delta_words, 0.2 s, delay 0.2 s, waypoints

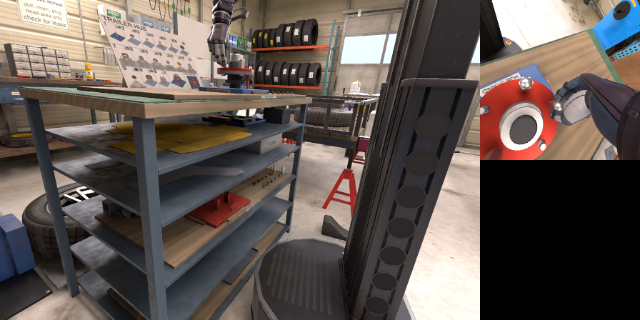R -64 -90 886, 10 93 36, -23 38 -90, 17, tips 12 25 104, 20 53 105, 5 54 105, -8 33 50, -18 33 45. Base. Camera 891, 2 30 95, 100 -5 0

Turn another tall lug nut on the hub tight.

R left 1 away 1 cw 58 close 14t502514496i499494498m500493498r500501498l500501498 B500500500
